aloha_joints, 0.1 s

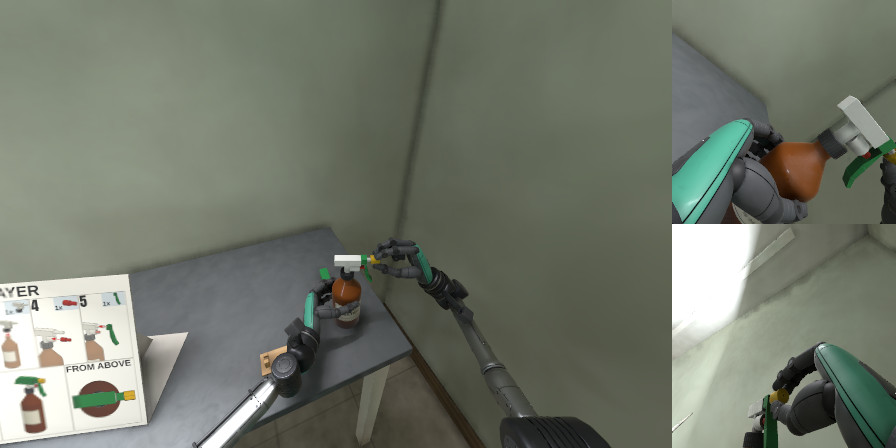R joints 30 7 -6 53 137 -90 -80, 494 -65 1081, -11 99 4, 29 -1 96, 11, tips 14 33 124, 23 58 125, 6 60 125, -10 43 56, -22 42 51. L joints -1 20 -36 102 108 20 -6, 490 12 968, 57 -81 -8, -82 -58 0, 66, tips 15 -5 125, 21 -85 125, 4 -86 125, -13 -86 121, -27 -82 109. Torso joints 368. Base. Camera 100 6 1444, 82 6 -56, 7 -100 0
[-0.024, 0.345, -0.622, 1.776, 1.892, 0.342, -0.100, 0.68, 0.015, -0.005, 0.125, 0.021, -0.085, 0.125, 0.004, -0.086, 0.125, -0.013, -0.086, 0.121, -0.027, -0.082, 0.109, 0.523, 0.124, -0.109, 0.918, 2.396, -1.579, -1.402, 0.11, 0.014, 0.033, 0.124, 0.023, 0.058, 0.125, 0.006, 0.060, 0.125, -0.010, 0.043, 0.056, -0.022, 0.042, 0.051, 0.368, 0.000, 0.000, 0.000]

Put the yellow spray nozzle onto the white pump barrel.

[-0.025, 0.345, -0.621, 1.775, 1.890, 0.340, -0.098, 0.53, 0.014, -0.045, 0.118, 0.021, -0.063, 0.122, 0.004, -0.074, 0.123, -0.012, -0.080, 0.121, -0.027, -0.082, 0.109, 0.522, 0.118, -0.111, 0.920, 2.393, -1.574, -1.406, 0.00, 0.014, 0.045, 0.120, 0.022, 0.052, 0.123, 0.006, 0.054, 0.122, -0.010, 0.042, 0.056, -0.021, 0.042, 0.051, 0.368, 0.000, 0.000, 0.000]
